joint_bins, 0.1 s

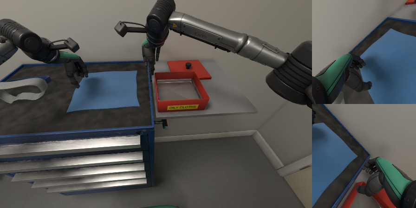R joints 97 26 -79 87 -119 79 -131, 601 -29 1047, 0 -4 -100, 98 19 -1, 54, tips 15 13 124, 21 82 125, 4 81 125, -12 80 122, -27 82 109. L joints 69 54 -50 100 58 -77 31, 589 252 1012, 1 0 -100, -99 10 -1, 56, tips 15 -11 124, 21 -83 126, 4 -82 125, -12 -83 122, -27 -85 109. Torso joints 253. Base. Head -6 39. Camera 135 -8 1307, 70 -7 -71, -10 -100 1

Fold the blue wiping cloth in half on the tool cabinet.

126 118 126 124 124 127 137 149 128 128 128 128 128 128 128 128 128 128 128 128 128 128 128 128 128 128 128 128 128 128 149 128 128 128 128 128 128 128 128 128 128 128 128 128 128 128 128 128 128 128 128 128
